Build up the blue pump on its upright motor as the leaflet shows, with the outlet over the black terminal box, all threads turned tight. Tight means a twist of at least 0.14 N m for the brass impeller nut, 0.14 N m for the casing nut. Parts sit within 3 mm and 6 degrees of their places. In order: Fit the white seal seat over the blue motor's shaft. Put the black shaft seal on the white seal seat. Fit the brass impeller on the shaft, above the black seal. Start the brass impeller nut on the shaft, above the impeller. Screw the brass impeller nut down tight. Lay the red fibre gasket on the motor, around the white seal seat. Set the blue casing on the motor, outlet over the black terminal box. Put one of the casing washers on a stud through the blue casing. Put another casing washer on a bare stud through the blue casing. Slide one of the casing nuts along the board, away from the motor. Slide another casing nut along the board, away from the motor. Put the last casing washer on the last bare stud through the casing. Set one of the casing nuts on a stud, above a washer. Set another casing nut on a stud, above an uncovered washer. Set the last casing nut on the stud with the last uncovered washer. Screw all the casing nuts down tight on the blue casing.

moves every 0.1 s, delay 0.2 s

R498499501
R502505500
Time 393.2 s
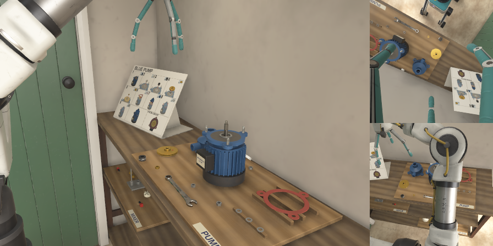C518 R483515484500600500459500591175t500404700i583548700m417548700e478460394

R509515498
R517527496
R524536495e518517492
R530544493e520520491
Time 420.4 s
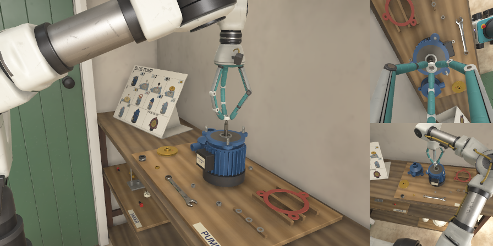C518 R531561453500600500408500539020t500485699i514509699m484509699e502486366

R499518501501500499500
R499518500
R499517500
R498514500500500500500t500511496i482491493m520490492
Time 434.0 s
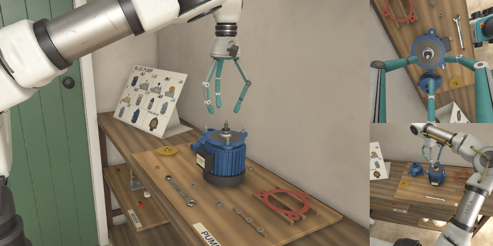C518 R526555458500600500407500537072t500457700i536521700m464521700e500483368

R452538547500495500500e497515540
R454545545500495500500e496519541
R456547544501495500500e495521541
R457549543501495500500e493524543
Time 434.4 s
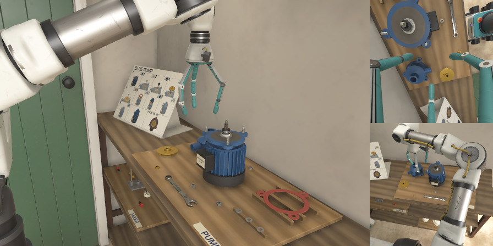C518 R509563475500600499405500532095t500446700i547527700m454527700e497483383

R459549541501496500500e491525542
R460549539500496500500
R465545535501497500500
R470541529501497500500
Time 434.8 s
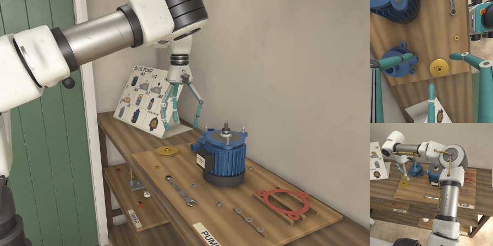C518 R494581491500600499403500526096t500446700i547527700m453527700e495491399

R480534519
R487527511e495515514
R494516505
hold
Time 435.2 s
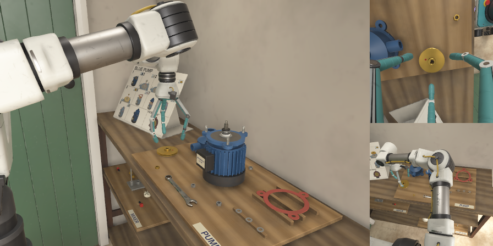C518 R485596501500600499403500523096t500446700i547527700m453527700e491500411

hold
hold
hold
hold
hold
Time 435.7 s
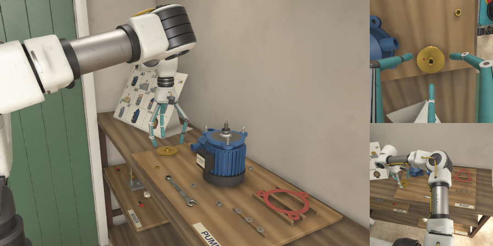C518 R484599502500600500403500523096t500446700i547527700m453527700e490502413

R500499499
hold
hold
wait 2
R498504500
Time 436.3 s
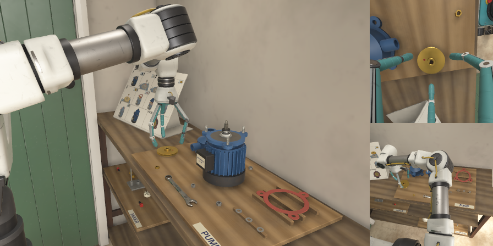C518 R484599501500600500403500523096t500446700i547527700m453527700e490502412

R499508499
R499513499
R500515500
R499515500
R499514500
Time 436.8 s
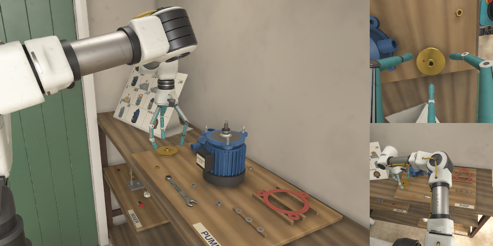C518 R484602501500600500403500523096t500446700i547527700m453527700e491503413

R498512500
R499509500
R499505500
hold
